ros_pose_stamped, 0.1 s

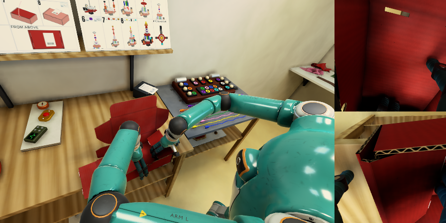R 464 7 28, 19 -9 -98, 39 92 0, 111, tips 0 -64 145, 12 64 147, -12 63 146. L 503 162 24, -10 -6 -99, 98 -18 -8, 110, tips 0 64 146, 12 -63 146, -12 -63 147. Base. Camera 237 421 701, 39 -64 -66, -76 -63 15
right_pose: {position: {x: 0.4644, y: 0.0073, z: 0.0277}, orientation: {x: 0.197, y: 0.974, z: -0.023, w: 0.104}}
right_gripper: {position: 0.1106}
right_thumb: {thumb_x: 0.0000, thumb_y: -0.0641, thumb_z: 0.1454}
right_index: {index_x: 0.0115, index_y: 0.0641, index_z: 0.1466}
right_middle: {middle_x: -0.0115, middle_y: 0.0631, middle_z: 0.1464}
left_pose: {position: {x: 0.5031, y: 0.1624, z: 0.0244}, orientation: {x: -0.767, y: -0.639, z: 0.056, w: 0.007}}
left_gripper: {position: 0.1100}
left_thumb: {thumb_x: 0.0000, thumb_y: 0.0639, thumb_z: 0.1463}
left_index: {index_x: 0.0115, index_y: -0.0633, index_z: 0.1464}
left_middle: {middle_x: -0.0115, middle_y: -0.0630, middle_z: 0.1465}
base: {forward: 0.0000, left: 0.0000, turn_left: 0.000}

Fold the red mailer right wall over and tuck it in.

right_pose: {position: {x: 0.4666, y: 0.0027, z: 0.0267}, orientation: {x: 0.185, y: 0.977, z: -0.022, w: 0.105}}
right_gripper: {position: 0.1084}
right_thumb: {thumb_x: 0.0000, thumb_y: -0.0640, thumb_z: 0.1454}
right_index: {index_x: 0.0115, index_y: 0.0602, index_z: 0.1475}
right_middle: {middle_x: -0.0115, middle_y: 0.0630, middle_z: 0.1467}
left_pose: {position: {x: 0.5013, y: 0.1636, z: 0.0122}, orientation: {x: -0.766, y: -0.638, z: 0.073, w: 0.026}}
left_gripper: {position: 0.1127}
left_thumb: {thumb_x: 0.0000, thumb_y: 0.0670, thumb_z: 0.1462}
left_index: {index_x: 0.0115, index_y: -0.0625, index_z: 0.1461}
left_middle: {middle_x: -0.0115, middle_y: -0.0627, middle_z: 0.1466}
base: {forward: -0.0001, left: 0.0001, turn_left: 0.000}
